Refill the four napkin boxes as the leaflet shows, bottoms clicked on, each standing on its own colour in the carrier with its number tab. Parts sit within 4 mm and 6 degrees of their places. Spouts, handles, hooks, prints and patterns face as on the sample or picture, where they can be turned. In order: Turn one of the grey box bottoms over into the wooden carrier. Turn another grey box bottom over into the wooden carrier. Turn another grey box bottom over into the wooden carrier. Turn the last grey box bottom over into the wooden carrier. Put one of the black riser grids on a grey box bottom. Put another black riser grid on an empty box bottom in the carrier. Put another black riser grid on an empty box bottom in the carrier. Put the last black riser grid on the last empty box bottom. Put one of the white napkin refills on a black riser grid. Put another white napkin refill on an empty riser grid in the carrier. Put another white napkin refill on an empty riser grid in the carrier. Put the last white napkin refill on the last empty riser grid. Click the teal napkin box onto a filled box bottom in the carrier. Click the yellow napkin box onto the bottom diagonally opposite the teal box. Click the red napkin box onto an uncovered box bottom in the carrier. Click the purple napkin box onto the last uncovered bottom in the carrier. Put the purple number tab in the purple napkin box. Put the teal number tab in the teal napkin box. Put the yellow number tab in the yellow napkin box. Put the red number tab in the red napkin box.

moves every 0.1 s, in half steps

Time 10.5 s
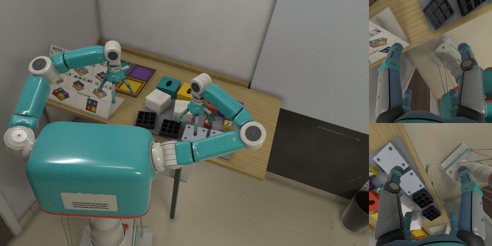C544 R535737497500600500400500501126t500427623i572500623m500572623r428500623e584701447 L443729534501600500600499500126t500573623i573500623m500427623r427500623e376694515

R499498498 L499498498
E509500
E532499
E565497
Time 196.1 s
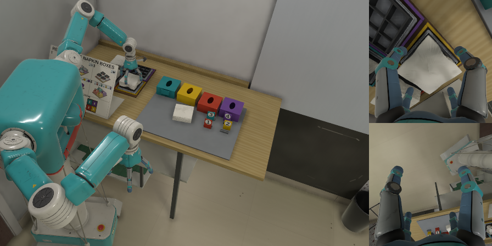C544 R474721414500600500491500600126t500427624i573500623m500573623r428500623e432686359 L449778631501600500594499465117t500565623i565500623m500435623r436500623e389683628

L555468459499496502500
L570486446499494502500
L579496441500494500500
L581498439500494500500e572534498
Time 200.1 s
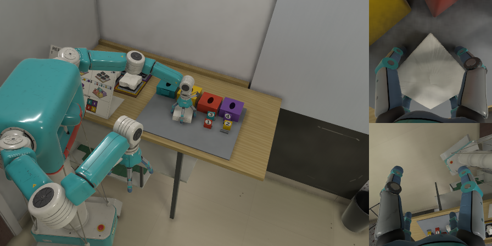C544 R474721414500600500491500600126t500427624i573500623m500573623r428500623e432686358 L528794573500600500599500485117t500565623i566500623m500435623r435500623e459722582

hold
hold
Lt500494500i492500500m500508500r508500500
Li489500500m500510500r510500500
Li495500500m500505500r504500500
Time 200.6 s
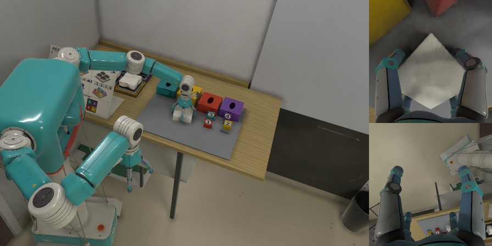C544 R474721414500600500491500600126t500427624i573500623m500573623r428500623e432686358 L528794573500600500599500485105t500560623i558500623m500442623r442500623e459722583

Lt500498500i495500500m500504500r504500500
Lr503500500
Lt500498500
Lt500496500
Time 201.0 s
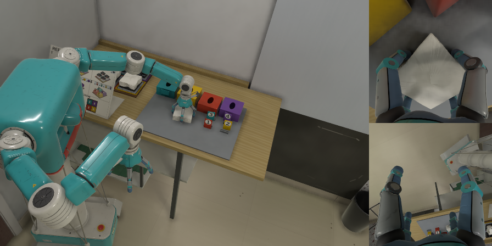C544 R474721414500600500491500600126t500427624i573500623m500573623r428500623e432686358 L528794573500600500599500485101t500558623i555500623m500444623r444500623e459722583

Lt500497500i495500500m500505500r504500500
Lt500495500i491500500m500509500r509500500
Lt500495500i491500500m500509500
L497492501i493500500m500507500r507500500
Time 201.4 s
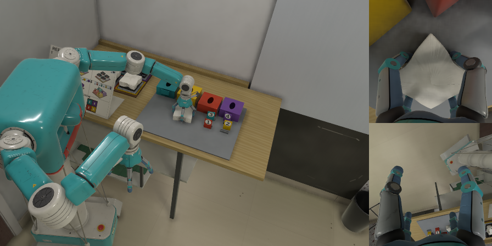C544 R474721414500600500491500600126t500427624i573500623m500573623r428500623e432686358 L528794573500600500599500485089t500553623i549500623m500451623r450500623e459722583

L497482501t500496500
L498462499
L498438499
L496422505t500498500
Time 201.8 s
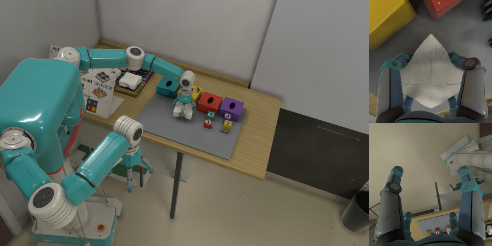C544 R474721414500600500491500600126t500427624i573500623m500573623r428500623e432686358 L528785573500600500599500485085t500551623i547500623m500453623r452500623e458717586

L489416513
L476430529500502500500
L461456551
L450478568499504502500
